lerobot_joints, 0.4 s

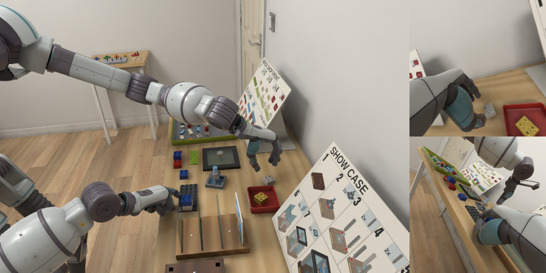R joints 26 37 -32 120 31 -49 -1, 580 -87 0, 26 11 -96, 69 67 26, 0, tips 45 95 117, 40 136 149, 7 50 80. L joints 74 21 -60 76 17 -77 77, 905 88 75, 12 -7 -99, -88 -46 -7, 43, tips 21 -26 153, 30 -89 155, 6 -90 154. Torso joints 503. Camera 809 -729 690, -11 85 -52, 99 8 -8
{"right_j1.pos": 25.9, "right_j2.pos": 37.2, "right_j3.pos": -31.6, "right_j4.pos": 119.8, "right_j5.pos": 31.0, "right_j6.pos": -49.1, "right_j7.pos": -1.5, "right_grip.pos": 0, "right_thumb_x.pos": 44.7, "right_thumb_y.pos": 95.5, "right_thumb_z.pos": 117.3, "right_index_x.pos": 40.2, "right_index_y.pos": 136.5, "right_index_z.pos": 149.3, "right_middle_x.pos": 7.5, "right_middle_y.pos": 50.2, "right_middle_z.pos": 80.2, "left_j1.pos": 74.5, "left_j2.pos": 21.4, "left_j3.pos": -59.8, "left_j4.pos": 76.4, "left_j5.pos": 17.0, "left_j6.pos": -77.5, "left_j7.pos": 76.5, "left_grip.pos": 36, "left_thumb_x.pos": 20.8, "left_thumb_y.pos": -25.9, "left_thumb_z.pos": 152.8, "left_index_x.pos": 29.7, "left_index_y.pos": -89.4, "left_index_z.pos": 154.8, "left_middle_x.pos": 5.5, "left_middle_y.pos": -90.0, "left_middle_z.pos": 154.1, "t1.pos": 503.1}

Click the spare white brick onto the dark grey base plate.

{"right_j1.pos": 27.4, "right_j2.pos": 36.6, "right_j3.pos": -33.0, "right_j4.pos": 118.6, "right_j5.pos": 30.2, "right_j6.pos": -53.1, "right_j7.pos": -1.5, "right_grip.pos": 0, "right_thumb_x.pos": 44.8, "right_thumb_y.pos": 95.7, "right_thumb_z.pos": 117.1, "right_index_x.pos": 40.1, "right_index_y.pos": 121.0, "right_index_z.pos": 154.0, "right_middle_x.pos": 7.4, "right_middle_y.pos": 50.3, "right_middle_z.pos": 80.1, "left_j1.pos": 74.7, "left_j2.pos": 19.1, "left_j3.pos": -60.3, "left_j4.pos": 72.5, "left_j5.pos": 16.4, "left_j6.pos": -76.1, "left_j7.pos": 76.1, "left_grip.pos": 37, "left_thumb_x.pos": 21.0, "left_thumb_y.pos": -26.4, "left_thumb_z.pos": 152.9, "left_index_x.pos": 29.6, "left_index_y.pos": -88.6, "left_index_z.pos": 154.7, "left_middle_x.pos": 5.6, "left_middle_y.pos": -89.9, "left_middle_z.pos": 154.1, "t1.pos": 502.3}
